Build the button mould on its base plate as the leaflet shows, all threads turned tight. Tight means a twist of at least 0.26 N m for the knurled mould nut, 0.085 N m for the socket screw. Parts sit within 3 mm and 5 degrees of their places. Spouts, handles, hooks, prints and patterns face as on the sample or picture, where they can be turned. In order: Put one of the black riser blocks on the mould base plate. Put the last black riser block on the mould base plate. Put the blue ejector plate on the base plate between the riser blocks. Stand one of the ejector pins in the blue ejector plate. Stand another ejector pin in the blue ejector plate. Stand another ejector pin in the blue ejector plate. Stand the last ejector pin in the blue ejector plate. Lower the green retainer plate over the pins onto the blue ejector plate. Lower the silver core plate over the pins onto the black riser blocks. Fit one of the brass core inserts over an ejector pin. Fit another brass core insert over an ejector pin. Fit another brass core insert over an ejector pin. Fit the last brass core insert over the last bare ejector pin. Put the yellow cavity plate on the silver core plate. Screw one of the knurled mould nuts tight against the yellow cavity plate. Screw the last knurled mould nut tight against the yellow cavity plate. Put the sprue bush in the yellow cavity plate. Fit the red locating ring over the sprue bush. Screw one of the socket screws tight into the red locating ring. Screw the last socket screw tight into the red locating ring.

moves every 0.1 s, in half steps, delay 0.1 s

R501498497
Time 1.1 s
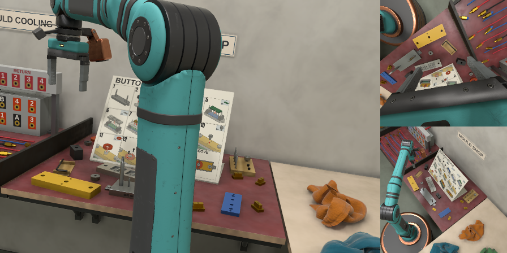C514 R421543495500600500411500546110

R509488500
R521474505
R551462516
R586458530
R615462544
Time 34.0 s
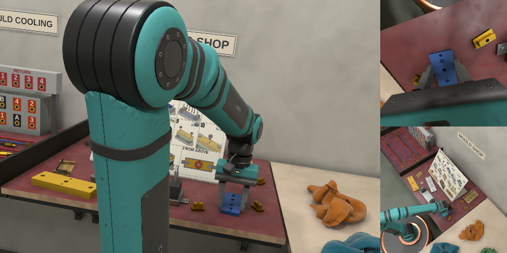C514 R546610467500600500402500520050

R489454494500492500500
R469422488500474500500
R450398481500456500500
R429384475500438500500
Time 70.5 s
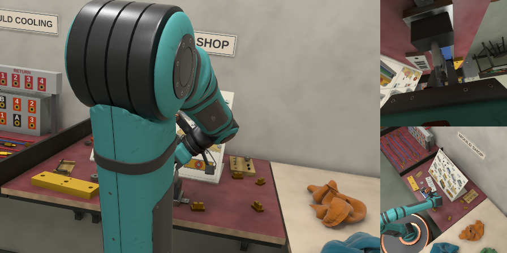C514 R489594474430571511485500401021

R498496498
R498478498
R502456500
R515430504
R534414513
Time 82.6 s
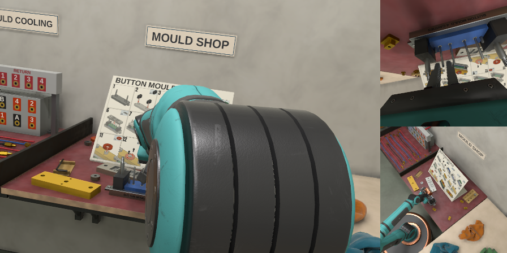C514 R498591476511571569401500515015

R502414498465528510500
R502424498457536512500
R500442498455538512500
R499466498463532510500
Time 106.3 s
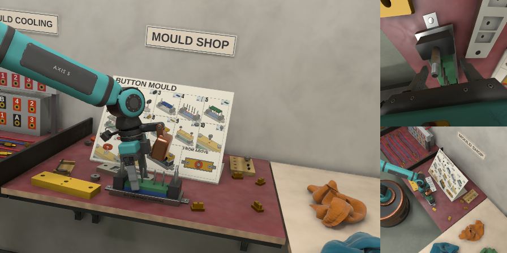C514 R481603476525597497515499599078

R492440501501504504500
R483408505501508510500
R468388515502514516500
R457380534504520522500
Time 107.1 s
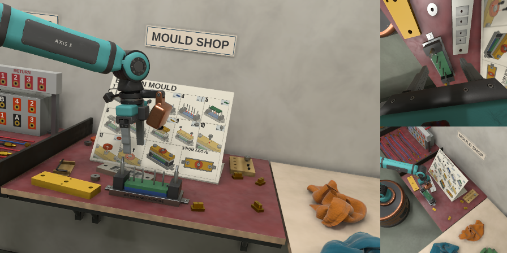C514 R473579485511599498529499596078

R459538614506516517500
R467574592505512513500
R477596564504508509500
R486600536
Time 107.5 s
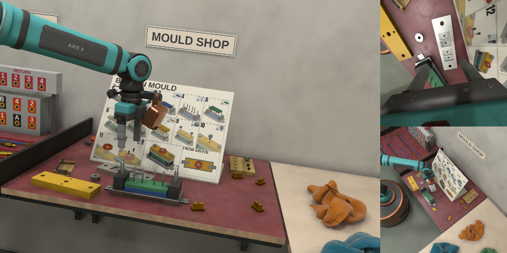C514 R467585502502600499537500593078

R492586516
R495564504
R496540502
R498522501
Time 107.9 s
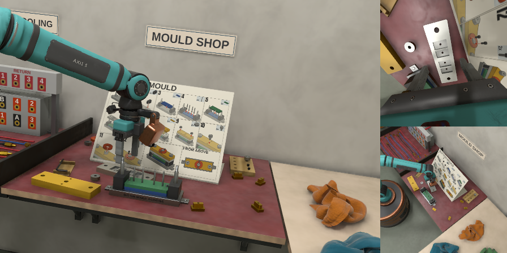C514 R466598505500600500538500592078

hold
hold
hold
hold
R499512498
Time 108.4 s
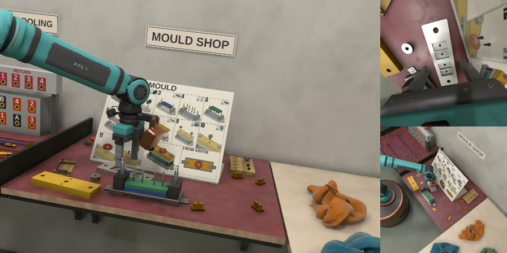C514 R466600506500600500538500592078

R499526498
R497542499
R497548499
R497542499
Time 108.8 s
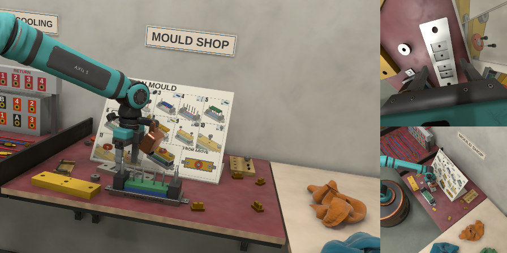C514 R466604506500600500538500592078

R497532499
R497518499
hold
hold
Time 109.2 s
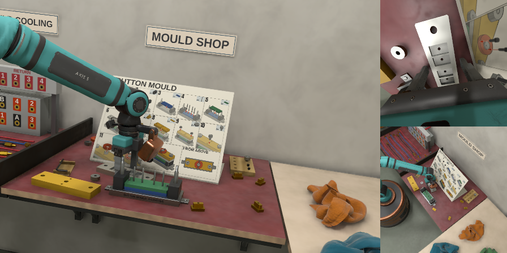C514 R466610506500600500538500592078

hold
hold
R500498500500500500460
R500498500500500500460
R500498500500500500460
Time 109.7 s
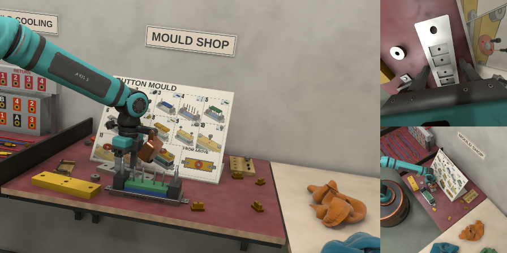C514 R466610506500600500538500592058

R497498499500500500460
R497498499500500500490
R497498499500500500490
R497498499500500500490
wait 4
R497478499
R499456498
R502418495
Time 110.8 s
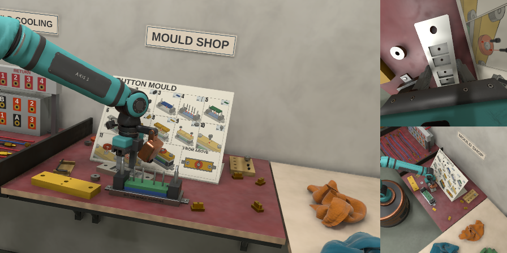C514 R466609506500600500538500592058

R507390486500498500500
R519372468500494500500
R532374448500488500500
R549394424500482500500
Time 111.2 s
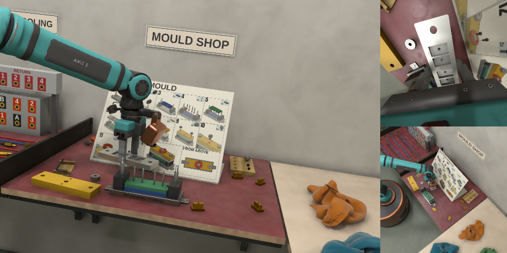C514 R468594503500600500537500593058

R560416406499478498500
R568438395499476498500
R571454389499476498500
R568472397500476500500
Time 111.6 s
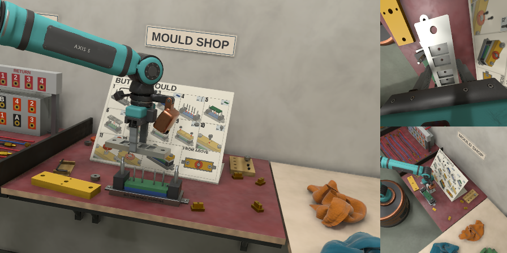C514 R477581489500600500526500596058

R557486409500480500500
R539502436500486498500
R523512461500492498500
R509512482
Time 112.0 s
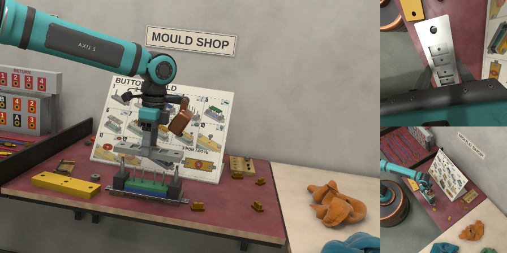C514 R486580476500600500516500599058

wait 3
R498496498
hold
hold
R498500500500498500500
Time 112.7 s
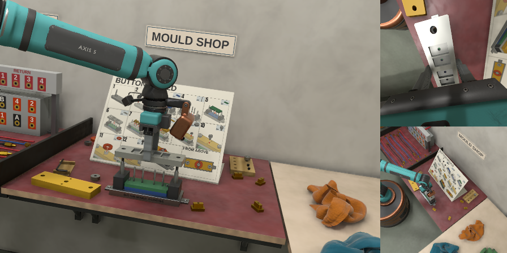C514 R487581475500600500515500599058

R498506500
R498512500
R498514498
R498522498
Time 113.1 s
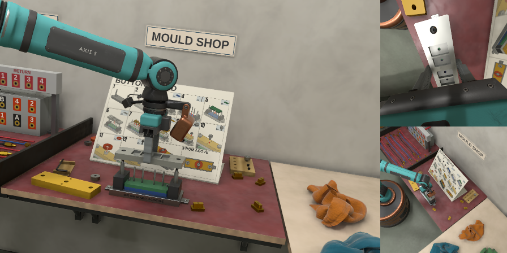C514 R487583475500600500514500599058

R498530498
R498538498
R496542501
R498542500
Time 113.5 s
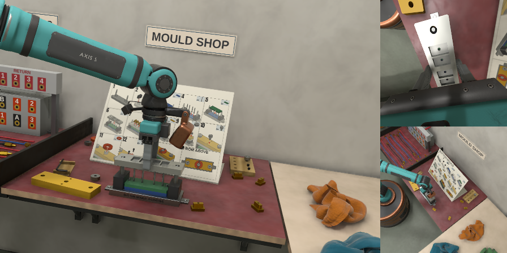C514 R487588475500600500514500599058

R498542500
R498534498
R498522498
hold
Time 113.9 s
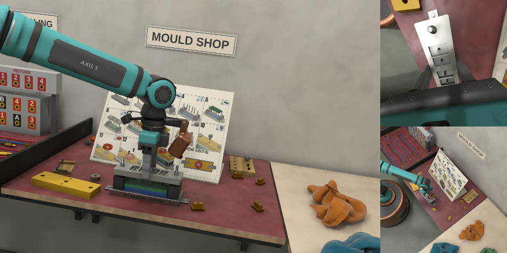C514 R487595475500600500514500599058

hold
hold
R498500500500500500514
hold
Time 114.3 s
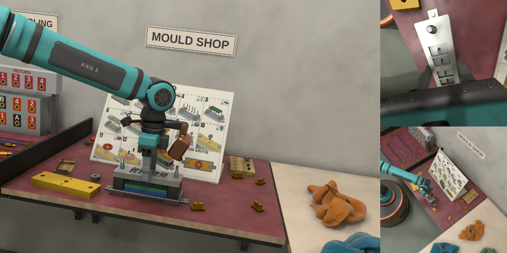C514 R487596475500600500515500599058

hold
hold
R498494498
R498476498
R500454498500502500500
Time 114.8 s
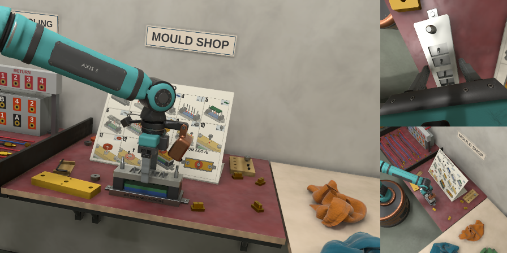C514 R487597475500600500514500599072

R513424494500516500500
R530406487500534500500
R555414479500558498500
R575436470500578500500
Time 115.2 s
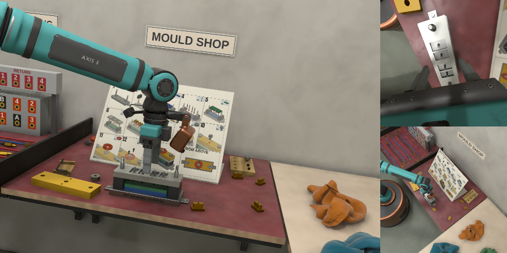C514 R488588474500600500521500598072

R588468466500590500500
R595490463500596500500
R596508462500598500500
R595520464499598498500
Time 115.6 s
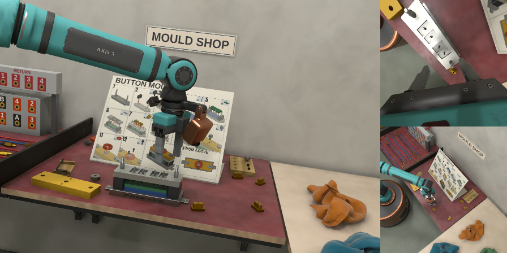C514 R503581469500600500565500576072

R594538465499598499500
R590556467498592499500
R573574471500576500500
R551580479500554500500
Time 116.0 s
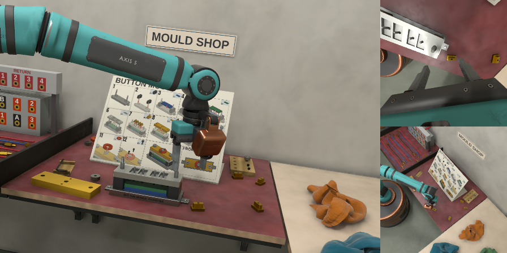C514 R516585465500600500592500540072

R530570486500532500500
R512552493
R505530497
hold
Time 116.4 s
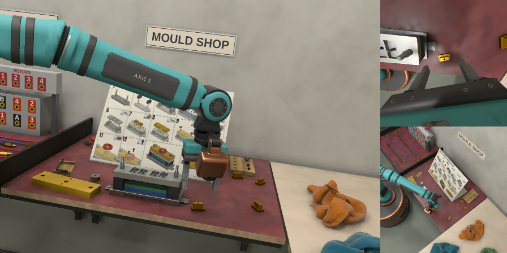C514 R523598462499600500599501517072

hold
hold
hold
R496510499500502500475
R496524499
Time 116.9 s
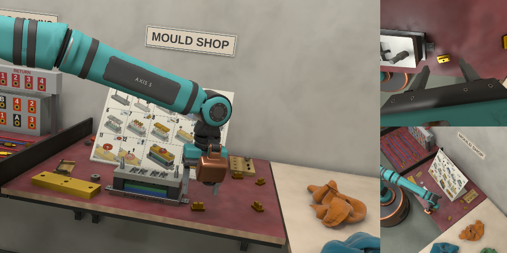C514 R523599462500600500599500516072

R498540500
R498546500
R498542498
R498532498500500498500
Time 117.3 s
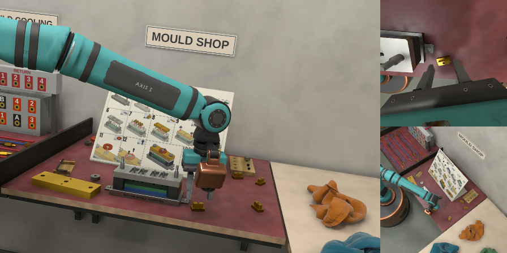C514 R523605462499600500599501516047

hold
hold
hold
hold
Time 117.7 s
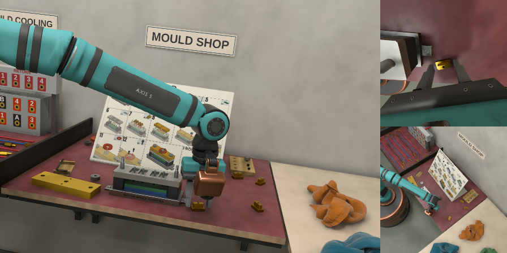C514 R523608462500600500599500516047

hold
R498498500500500500460
R498498500500500500460
R498498500500500500460
R498496500500500500474
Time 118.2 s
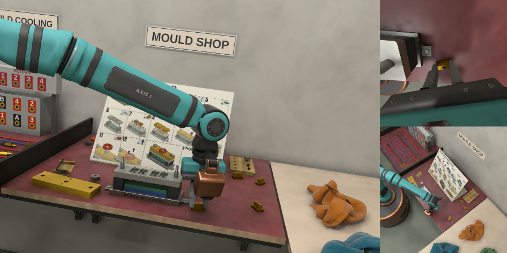C514 R523608462500600500599500516027

hold
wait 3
R496476499
R494454499500496500500
R483418495500488500500
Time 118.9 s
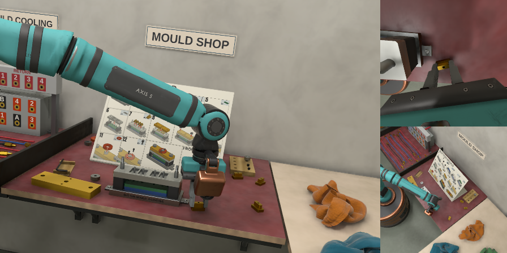C514 R523606462500600500599500516027

R465394492500474500500
R440386485500452500500
R412392482500432500500
R394414488500416500500
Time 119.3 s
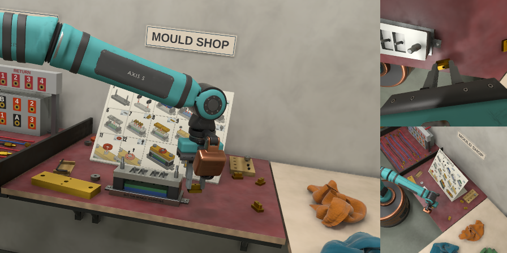C514 R516591460500600500594500535027

R381434498500408500500
R375452519500404500500
R374468540500402500500
R373480561500406500500
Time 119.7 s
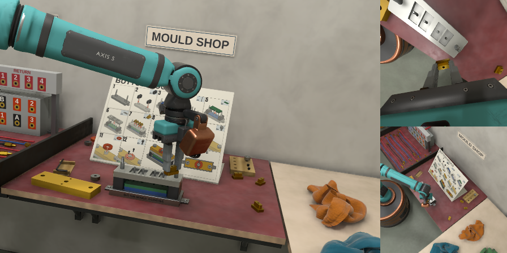C514 R500583461500600500570500571027

R380492575501410502500
R392504576501422502500
R411514567501434502500
R437520547500454500500
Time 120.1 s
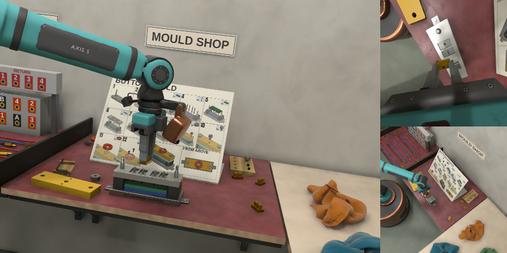C514 R483582472500600500531500595027

R462524529
R482518512502488500500
hold
R496502501
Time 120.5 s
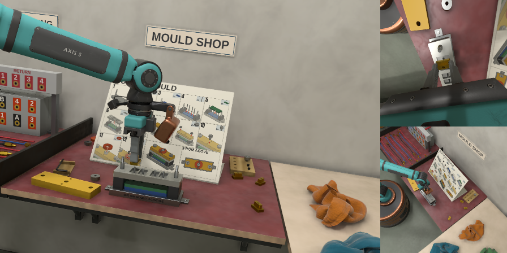C514 R477586476500600500515500599027

hold
hold
R498502500
R498508498
R498512498
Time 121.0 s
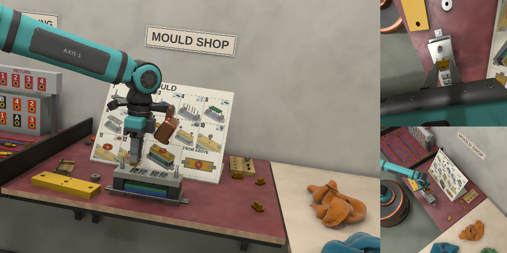C514 R476586477500600500515500599027

R498516498
R498522498
R498528500
R498526500
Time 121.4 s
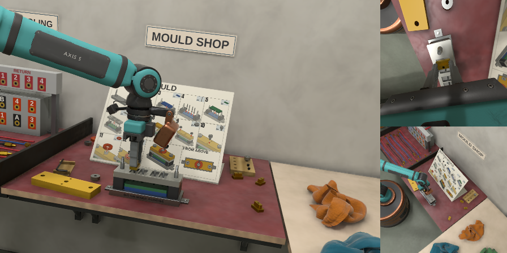C514 R476589476500600500515500599027

R498520500
hold
R498504498
hold
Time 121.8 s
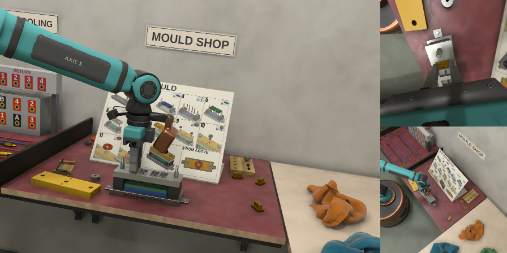C514 R476593477500600500515500599027

hold
R498498498500500500520
hold
hold
hold
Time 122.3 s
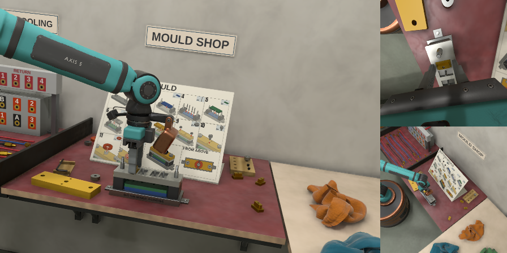C514 R476593476500600500515500599047

R498494500
R498478500
R502456500
R516426498500498500500
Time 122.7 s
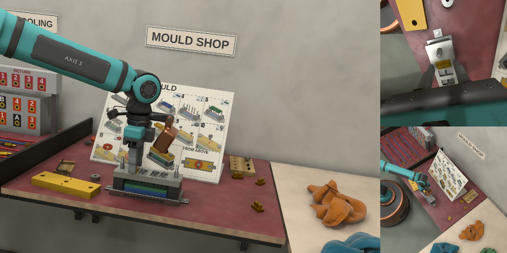C514 R477592477500600500515500599047

R538410496500494500500
R574422495500486500500
R606450493500480500500
R628484492500476500500
